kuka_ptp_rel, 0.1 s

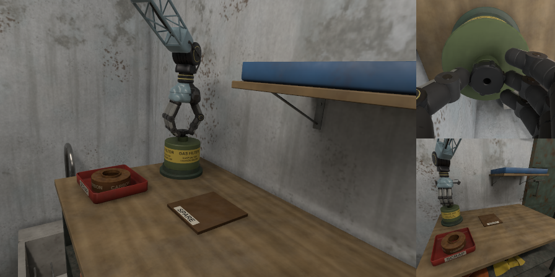R joints -1 58 25 67 -25 61 -140, 881 203 170, -1 0 -100, -98 21 1, 42, tips 0 -32 175, 30 32 178, 0 33 178, -30 32 177. Torso joints 592. Camera 360 -614 379, 60 76 -24, 79 -61 6

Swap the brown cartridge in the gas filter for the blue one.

PTP_REL {A1 -0.01, A2 -0.14, A3 -0.05, A4 0.18, A5 0.06, A6 -0.08, A7 0.27}
GRIP(22.3)
SET_thumb({thumb_x 0.0, thumb_y 5.9, thumb_z -2.5})
SET_index({index_x 0.0, index_y -3.8, index_z -1.1})
SET_middle({middle_x 0.0, middle_y -4.1, middle_z -1.2})
SET_ring({ring_x 0.0, ring_y -4.3, ring_z -1.1})
